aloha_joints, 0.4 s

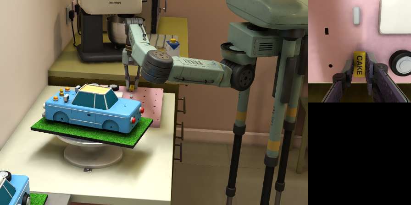R joints -20 101 78 115 -105 -96 13, 556 -274 908, 0 0 -100, 94 -34 0, 20. Torso joints 612. Base. Camera 1088 1668 1662, -29 -88 -38, -96 29 5
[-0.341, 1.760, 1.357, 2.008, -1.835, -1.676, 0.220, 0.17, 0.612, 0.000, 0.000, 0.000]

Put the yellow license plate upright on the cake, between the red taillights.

[-0.498, 1.798, 1.224, 2.085, -1.820, -1.688, 0.296, 0.00, 0.612, 0.000, 0.000, 0.000]
